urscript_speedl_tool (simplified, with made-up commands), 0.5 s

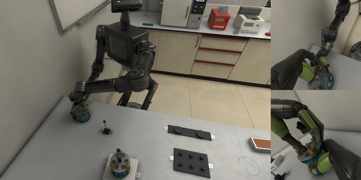R -335 787 600, 44 36 -82, -85 -12 -51, 72, tips 15 10 125, 21 103 125, 4 91 126, -13 93 122, -27 93 108. L -333 716 640, 0 100 0, 74 0 -67, 24, tips 15 -27 124, 24 -66 125, 7 -67 125, -10 -41 66, -22 -39 58. Base. Camera 824, 1 69 73, 100 -1 0

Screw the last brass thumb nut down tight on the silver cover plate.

right: speedl(in_tool([0.000, 0.000, 0.000, 0.00, 0.00, 0.00]), a=5)
right: rq_move(104)
right: set_thumb([0.000, 0.000, 0.000])
right: set_index([0.000, 0.000, 0.000])
right: set_middle([0.000, 0.000, 0.000])
right: set_ring([0.000, 0.000, 0.000])
right: set_little([0.000, 0.000, 0.000])
left: speedl(in_tool([-0.002, -0.002, 0.001, 0.00, 0.00, -1.00]), a=5)
left: rq_move(189)
left: set_thumb([0.000, 0.000, 0.000])
left: set_index([0.000, 0.000, 0.000])
left: set_middle([0.000, 0.000, 0.000])
left: set_ring([0.000, 0.000, 0.000])
left: set_little([0.002, 0.000, 0.001])
set_base([0.000, 0.000, 0.000])
